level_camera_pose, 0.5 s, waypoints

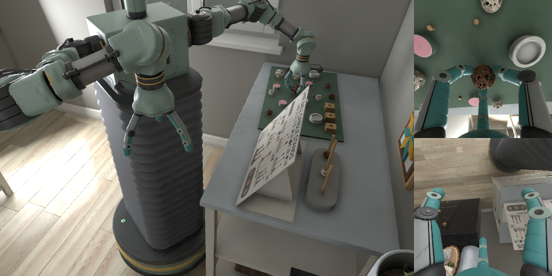R -120 486 578, 0 100 0, 82 0 58, 142, tips 0 -82 147, 71 41 147, -71 41 147. L 441 811 1343, 0 100 0, 16 0 -99, 42, tips 0 28 146, 24 -14 146, -27 -15 147. Base. Camera 857, 0 65 76, 100 0 0
R470621395500600500582500558142t500500500i500500500m500500500 L610703586500600500516500401042t500500500i500500500m500500500 B500500500

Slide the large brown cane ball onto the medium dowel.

R470621394500600500582500558142 L615687567500600500516500401028t500489496i486508494m514508494
